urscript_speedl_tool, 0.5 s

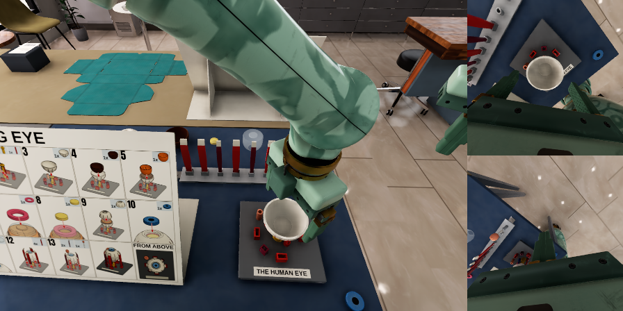R 363 265 264, 1 100 0, 81 -1 -59, 0. L 97 344 191, -1 100 0, 44 0 -90, 100. Base. Camera 487, 0 74 67, 100 0 0

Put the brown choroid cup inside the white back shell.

speedl(in_tool([0.000, 0.000, 0.000, 0.00, 0.00, 0.00]), a=5) # right
rq_move(255) # right
speedl(in_tool([-0.028, -0.101, -0.058, 0.00, 0.00, -0.08]), a=5) # left
rq_move(23) # left
set_base([0.000, 0.000, 0.000])
